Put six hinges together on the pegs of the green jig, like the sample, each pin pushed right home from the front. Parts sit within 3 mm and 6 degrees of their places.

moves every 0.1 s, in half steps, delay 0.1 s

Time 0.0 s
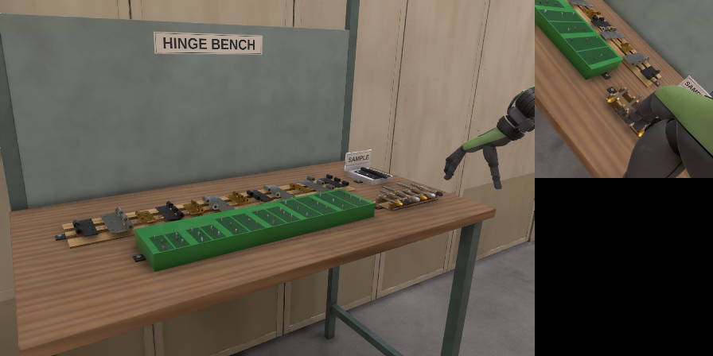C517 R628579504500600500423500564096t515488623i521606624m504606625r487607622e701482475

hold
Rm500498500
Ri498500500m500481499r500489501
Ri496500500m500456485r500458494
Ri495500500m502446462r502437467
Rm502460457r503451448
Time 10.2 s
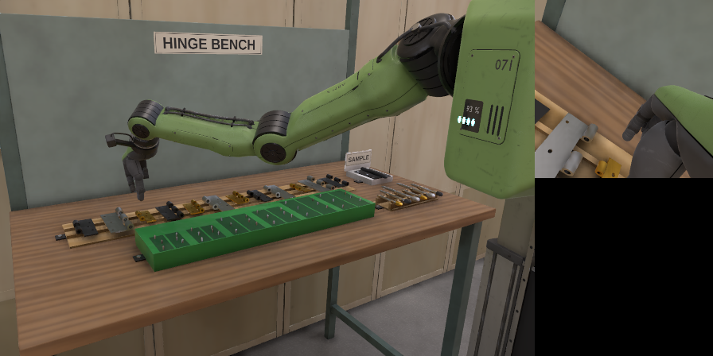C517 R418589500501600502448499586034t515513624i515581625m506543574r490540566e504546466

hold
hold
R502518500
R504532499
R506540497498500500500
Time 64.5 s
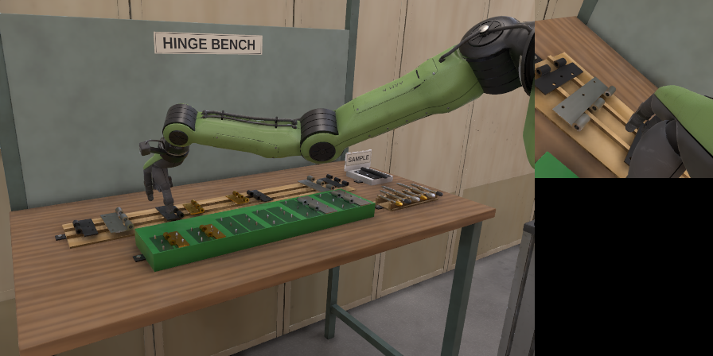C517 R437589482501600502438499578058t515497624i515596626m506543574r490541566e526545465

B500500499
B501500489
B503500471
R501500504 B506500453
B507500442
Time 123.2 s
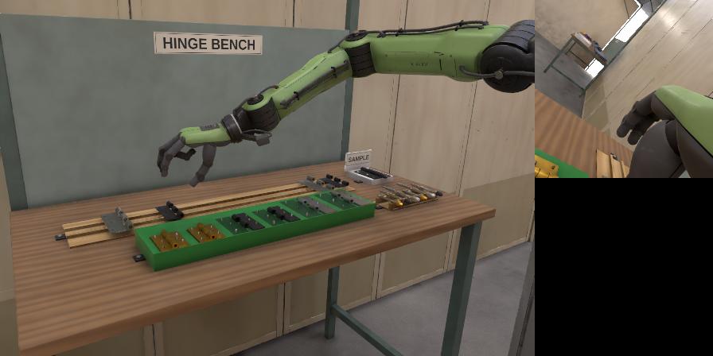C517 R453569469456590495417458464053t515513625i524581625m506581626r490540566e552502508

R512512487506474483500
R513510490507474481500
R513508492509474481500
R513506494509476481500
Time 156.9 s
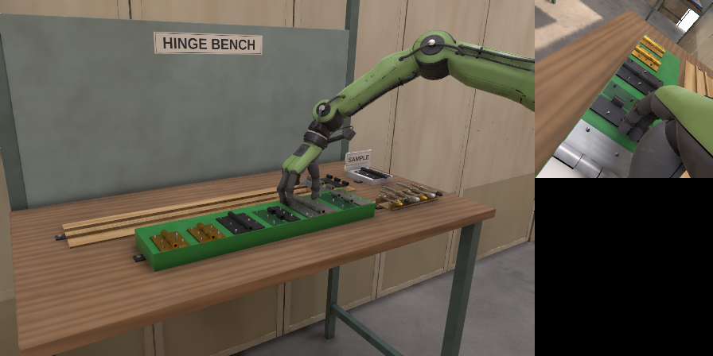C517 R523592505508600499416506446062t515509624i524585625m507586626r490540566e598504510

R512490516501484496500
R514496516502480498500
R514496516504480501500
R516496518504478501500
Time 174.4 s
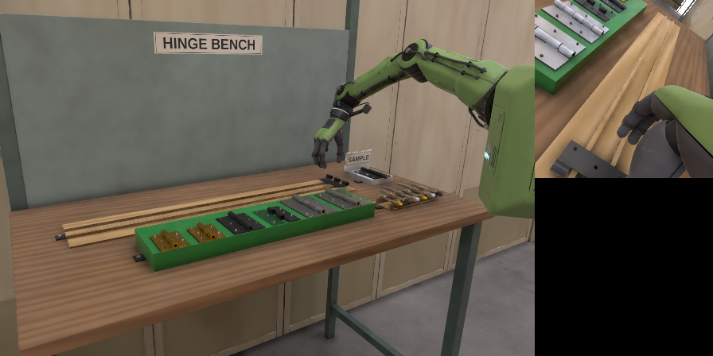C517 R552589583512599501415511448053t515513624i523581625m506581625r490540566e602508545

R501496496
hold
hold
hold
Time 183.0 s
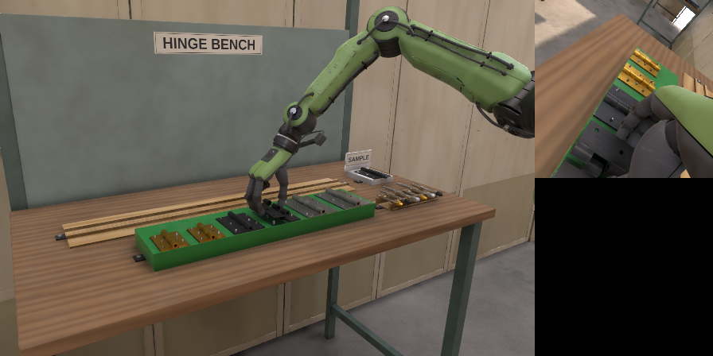C517 R501593489507600501414507449041t515519624i524575625m506575625r490543556e569492509

R500508498502500498500
R500510498504500499500
R500508498
R500510498502500498500
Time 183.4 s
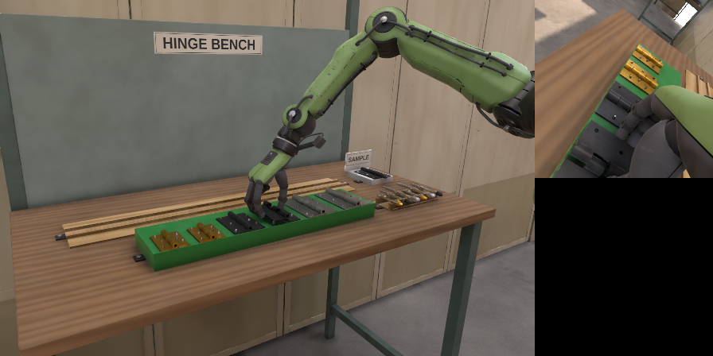C517 R502594488508600503414508449041t515519624i524575625m506575625r490543556e568493508

R500508500502500498500
R498506500502500498500
hold
hold
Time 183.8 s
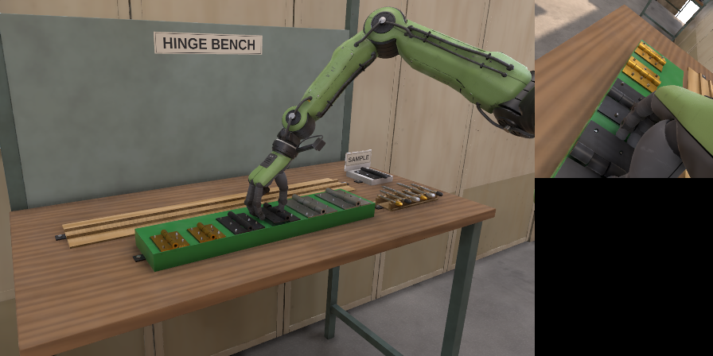C517 R502595488509600505414510450040t515519624i524575625m506575625r490543556e566493507

hold
R500500500
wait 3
R500498500500500500500
hold
hold
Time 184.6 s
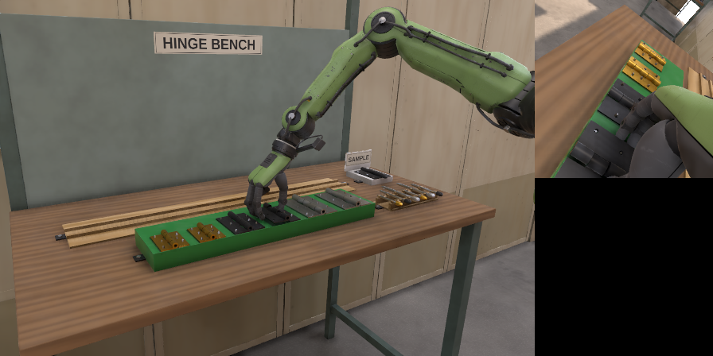C517 R502595488509600504414509449041t515519624i524575625m506575625r490543556e567493507

hold
R500500498t500508499i500496500m500496499
Rt500502500i500499500m500499500
Rt500499500i500501500m500501500
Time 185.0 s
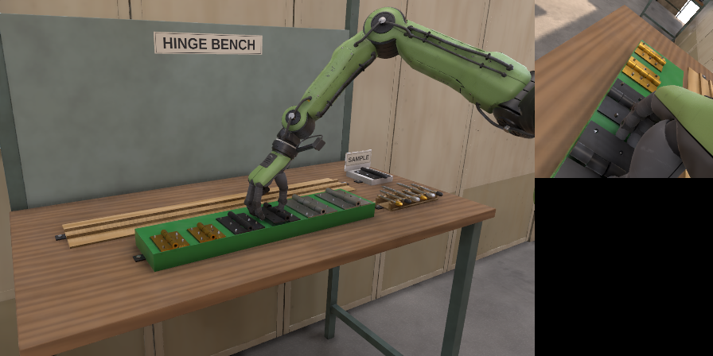C517 R502595488509600504414510450041t515518624i524575625m506575625r490543556e567493507

Rt500498500i500503500m500503500
Rt500496500i500504500m500504500
Rt500496500i500504500
hold
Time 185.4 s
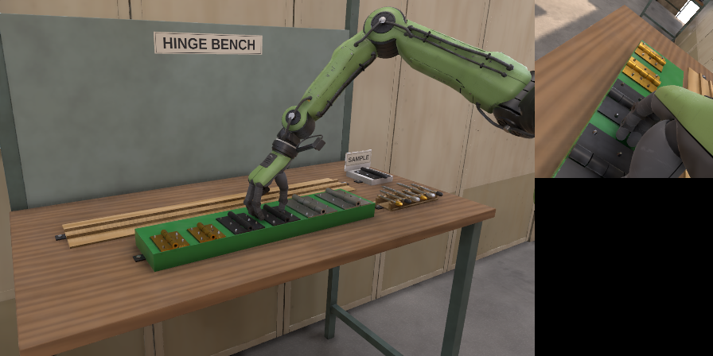C517 R502595488509600504414510449048t515515624i524578625m506579625r490543556e567493507

Ri500503500
Rm500501500
hold
Rm500501500
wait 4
R498502500
R498504500
R498504500502500500500
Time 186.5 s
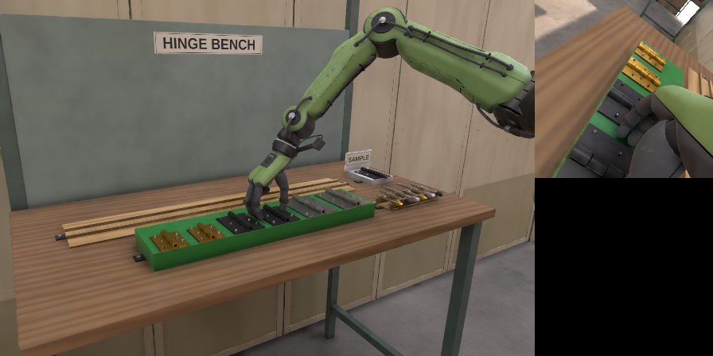C517 R501595488509600504414510450051t515514624i524580625m506580625r490543556e566493507

hold
hold
R500502502
R500494502496500497500
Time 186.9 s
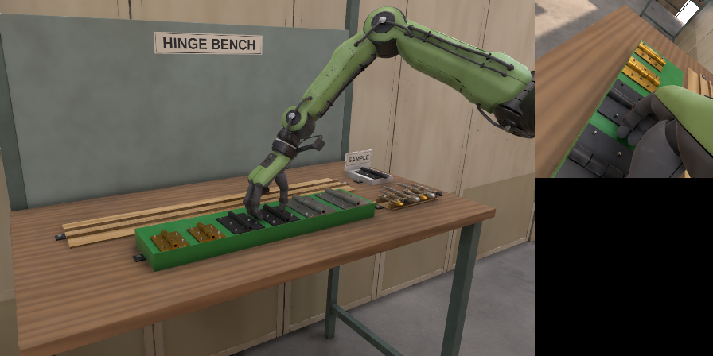C517 R501595488508600505414509449051t515514624i524580625m506580625r490543556e566493507

R500486502494500497500i499501500
R501480504490500497500t500499500i500499500r500499503
R507478509490498497500t500504500i500496500m500496500r500497511
R510482515492490497500t500512500i500488500m500488500
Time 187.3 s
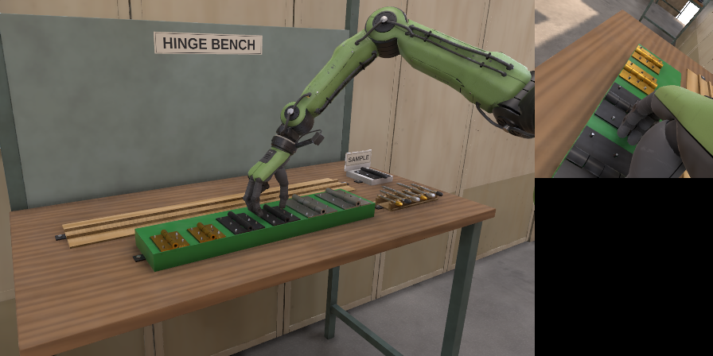C517 R502592489510599499415508448050t515514624i524579625m506579625r490541560e569492509

R509488523496484499500t500512500i500488500r500499506
R508492527500478502500t500511500i500488500m500488500
R510494530499476504500t500503500i500499500m500498500
R514494532499474504500t501516495i499492498m499492497r500501498
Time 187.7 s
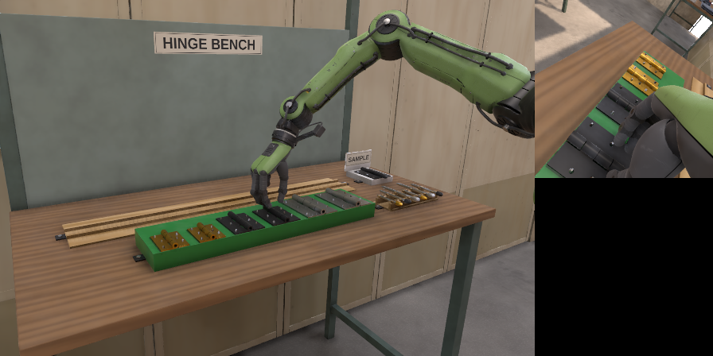C517 R504590495509600499423507437023t515527624i523566625m506566625r490540566e572494514

R518494535497474504500t500502500i500499500m500499500r500501500
R520494535497474504500t501513496i499492498m500493498r500500499
R520496533496474503500t499495502i501500501m500501502r500499501
R520496531495476505500t501506498i500496499m500496499r500499500
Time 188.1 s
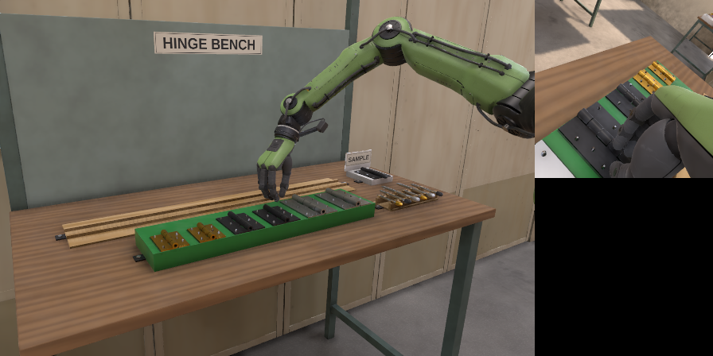C517 R508589502507600498436503423008t516537622i523561624m506561624r490540565e576498518

R520498529495478505500t499493502i501503501m500503501r500500501
R521500527495480505500m500502501
R519502523495482505500
R512500514
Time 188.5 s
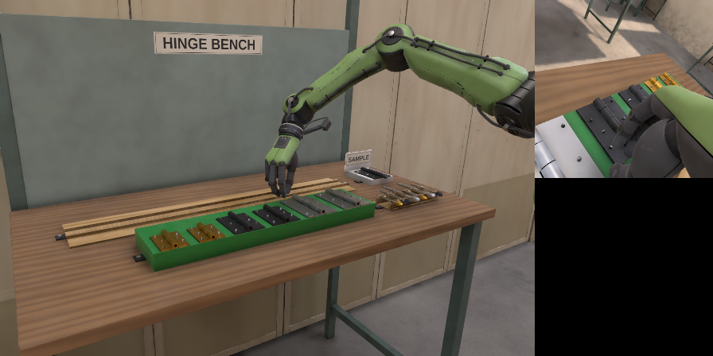C517 R512589507502600495448497415017t515531624i524563625m506563625r490540566e579501522

R503500504500496500500
hold
hold
B499500499
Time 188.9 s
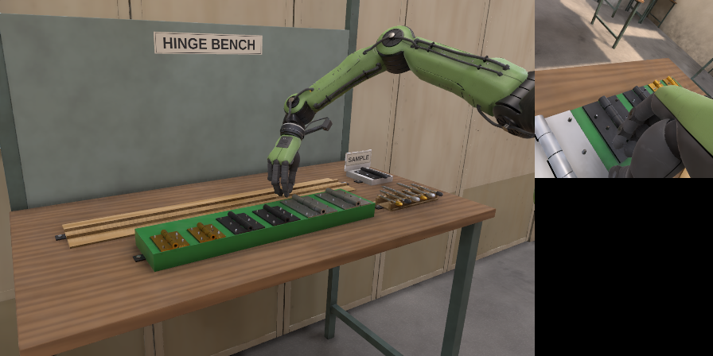C517 R512589508502600495450497414018t515530624i524564625m506563625r490540566e579502522

B495500492
B487500479
R504498503 B477501463
B468501449
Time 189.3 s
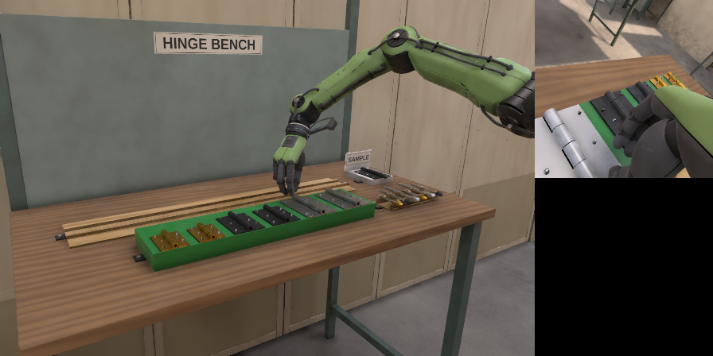C517 R521589516503600495445498416018t515530624i524564625m506563625r490540566e590502527

B462502439
R504498501 B456503430
B453503425
R502498500 B452503425
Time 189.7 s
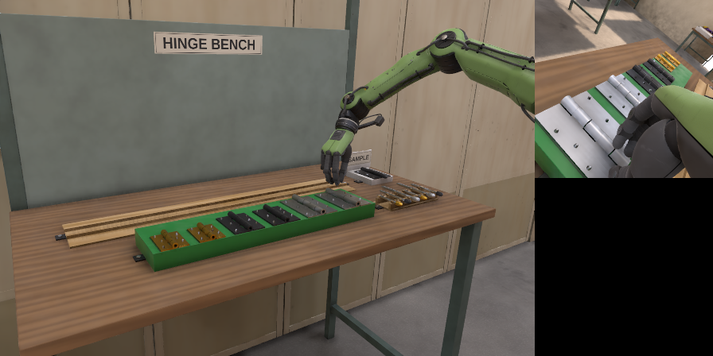C517 R561589540501600495430497429018t515530624i524564625m506563625r490540566e630502537

B454503427
B458503432
B463502442
R496500497500500500500 B470502455
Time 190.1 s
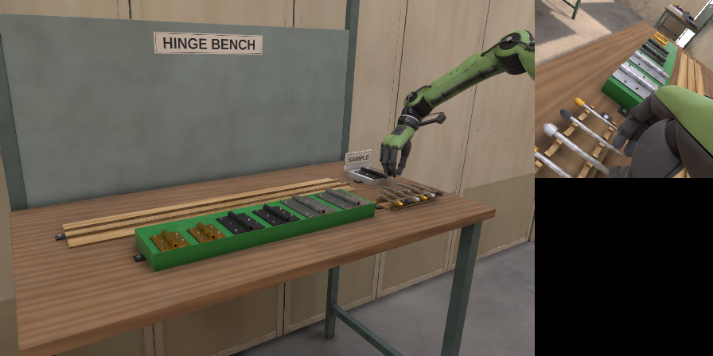C517 R606589556500600495417497444018t515530624i524564625m506563625r490540566e672502540

B479501468
R494502497 B489501483
R492502497
hold
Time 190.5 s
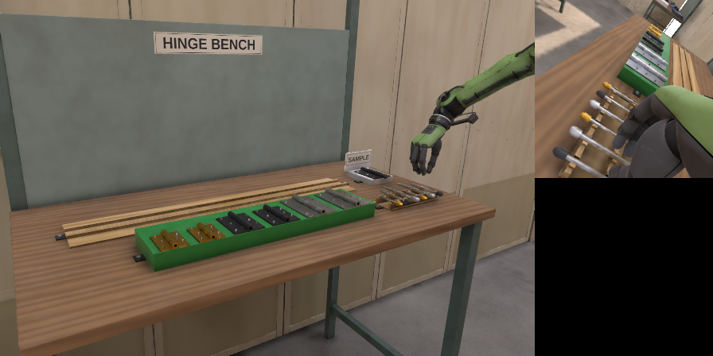C517 R620589559499600495414496449018t515530624i524564625m506563625r490540566e685502539

hold
hold
hold
hold
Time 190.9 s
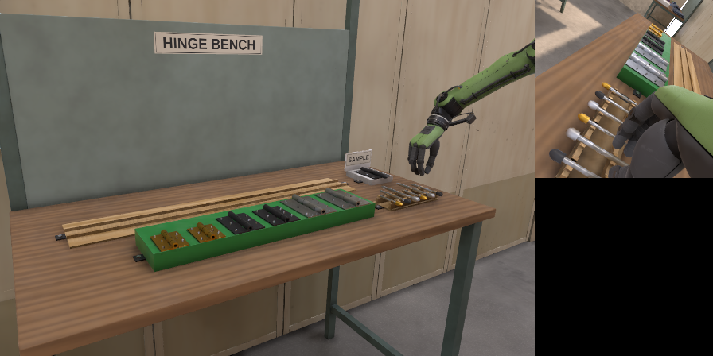C517 R619589559499600495414497449018t515530624i524564625m506563625r490540566e685502539

hold
R505514495498500498500
R514528488
R516536488500500498500
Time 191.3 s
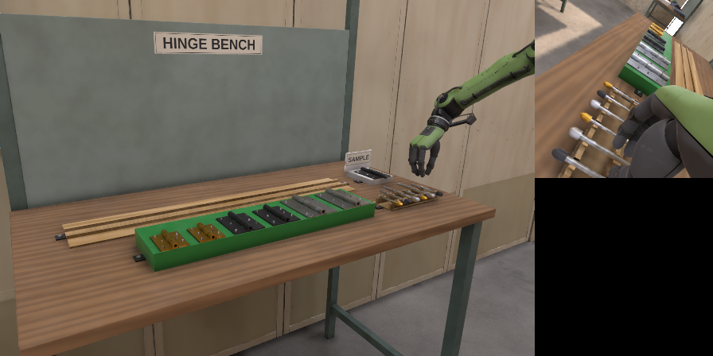C517 R620591558501600494414497449018t515530624i524564625m506563625r490540566e685503540

R512534489
R507530491504500499500
R505528493506498499500
R503524496508498501500
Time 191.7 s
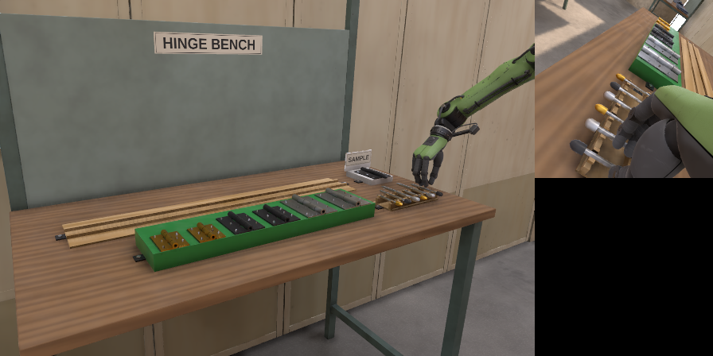C517 R622598556501600496414499449018t515530624i524564625m506563625r490540566e685505540

R500520498506500501500
R500514498506502501500
R498512500506500501500
hold
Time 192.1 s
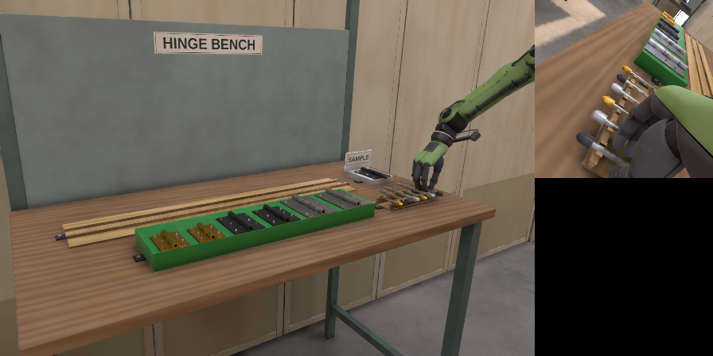C517 R622601556500600501414501449017t515530624i524564625m506562625r490540566e685506540

hold
hold
R500504500t500504500i500496500m500496500
hold
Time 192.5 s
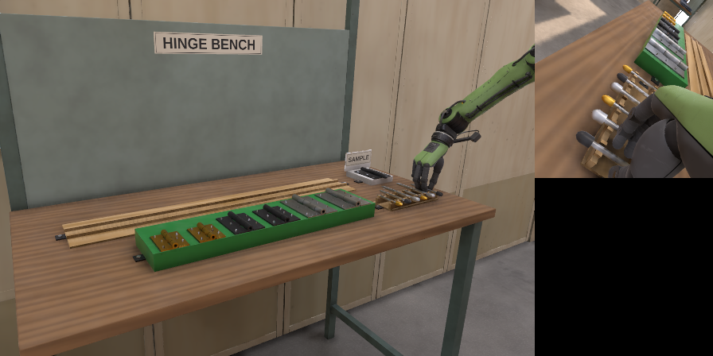C517 R622601556500600501414501448015t515531624i524563625m506561625r490540566e686506540

Rt500504500i500496500m500496500
Rt500503500i500496500m500496500
Rt500503501i500496501m500497501
Rt500503500i500496500m500496500
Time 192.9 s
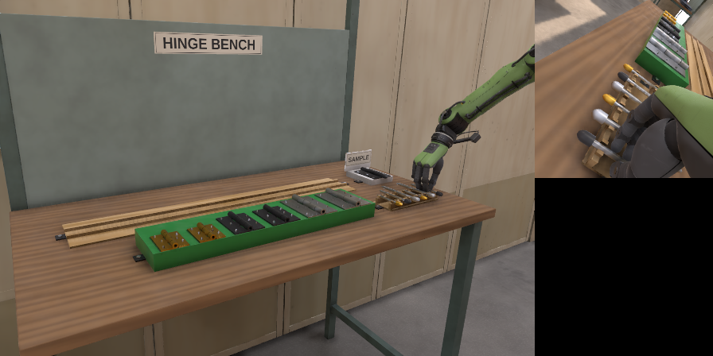C517 R622602556500600501414501448006t515535624i524557626m506555625r490540566e685506540

Rt500499500i500494500m500501500
Rt500503499i500498499m500499499
Rt501508498i499497499m500497499r500500499
Rt501513496i498496498m500495498r500500497
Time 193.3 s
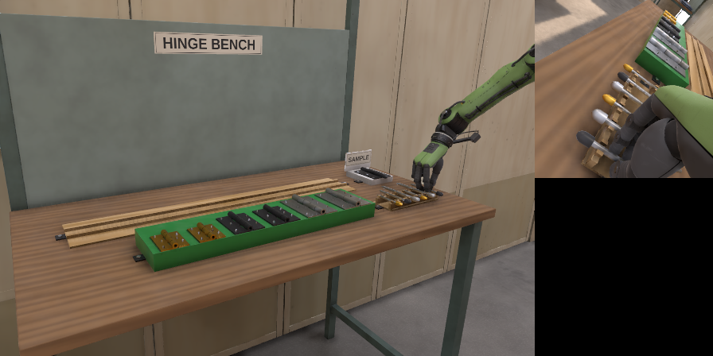C517 R622602556501600501414501448004t515536624i524555626m506555625r490540566e685506540

Rm500495498
Ri499495498r500500497
Rt501510497m499494497r500500497
hold
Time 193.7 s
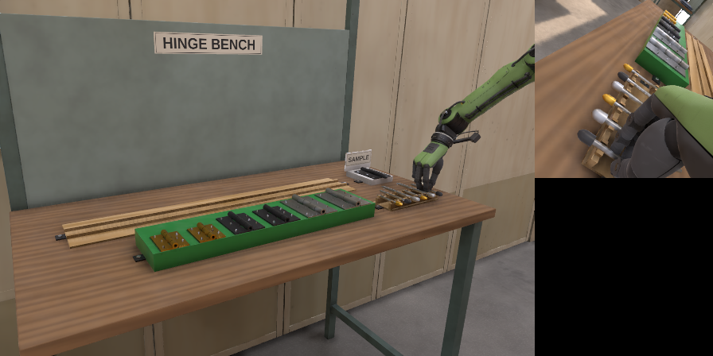C517 R622602556501600501414501448002t515537624i524555626m507555625r490540562e685506540

Rr500500497
R500496500498500500500
R500488500496500499500r500501497
R500478502492500499500
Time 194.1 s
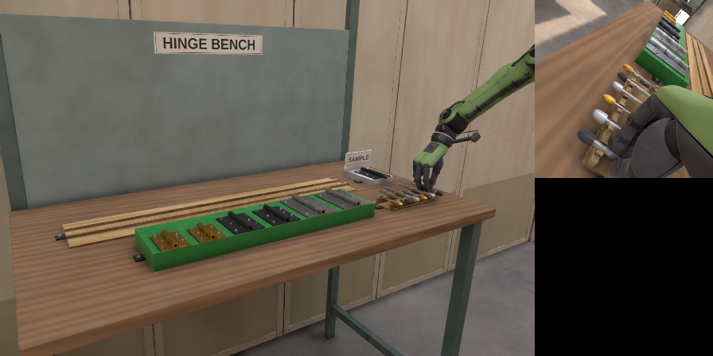C517 R622601556501600500414501449002t515537624i524555625m506555625r490541558e685505540

R500472502490500497500
R492468499492504497500r500501499
R480468497494510499500
R471470494498516502500
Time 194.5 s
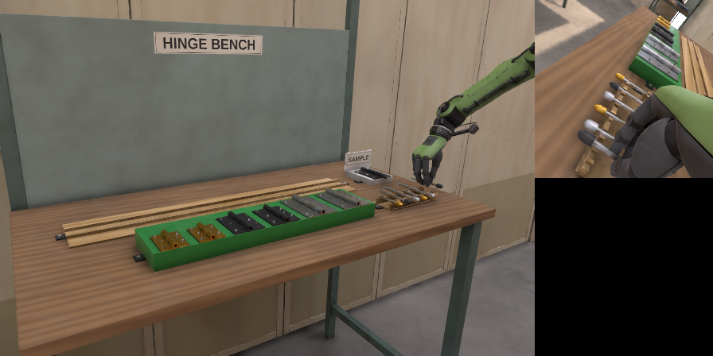C517 R621595556502600494413499451002t515537624i524555625m506555625r490542557e685503540

R465474493499520504500r500501499
R463476493503522506500
R463478491503524508500
R463482487503526508500
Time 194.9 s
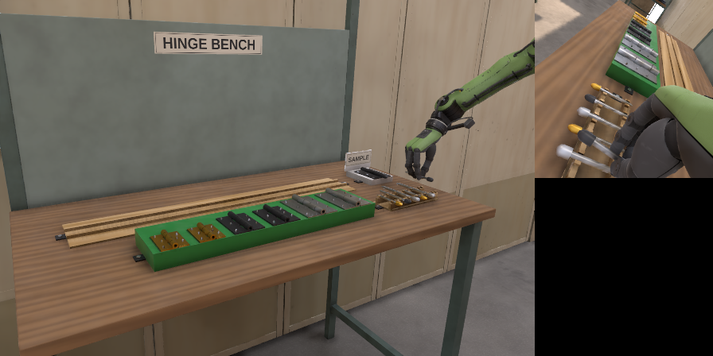C517 R613590555497600495406496465002t515537624i524555625m506555625r490543556e685500539

R467486488501528508500
R470490486501528508500
R474492486501526508500
R478494485501524508500
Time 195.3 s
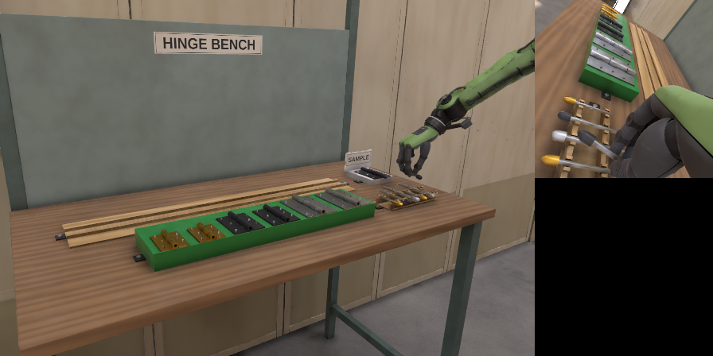C517 R606588552491600497402491484002t515537624i524555625m506554625r490543556e687498538

R482494485501524510500
R484498486503522510500
R488498486503522508500
R492502485501520508500
